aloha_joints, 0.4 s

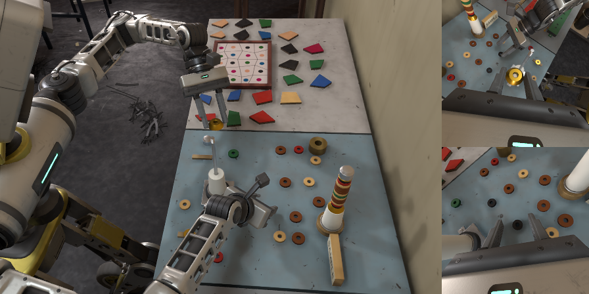R joints 78 14 -91 83 -114 41 18, 537 108 50, 38 60 -71, 84 -54 0, 53. L joints 88 80 -72 118 -62 65 -29, 412 225 219, 30 -63 -71, -90 -43 0, 37. Torso joints 334. Base. Camera 535 -427 848, -12 66 -74, 99 11 -5
[1.540, 1.404, -1.254, 2.053, -1.087, 1.129, -0.503, 0.34, 1.364, 0.249, -1.585, 1.444, -1.982, 0.718, 0.315, 0.48, 0.334, 0.000, 0.000, 0.000]

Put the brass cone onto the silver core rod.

[1.666, 1.359, -1.284, 2.135, -1.118, 1.122, -0.303, 0.00, 1.364, 0.249, -1.585, 1.445, -1.983, 0.718, 0.316, 0.48, 0.334, 0.000, 0.000, 0.000]
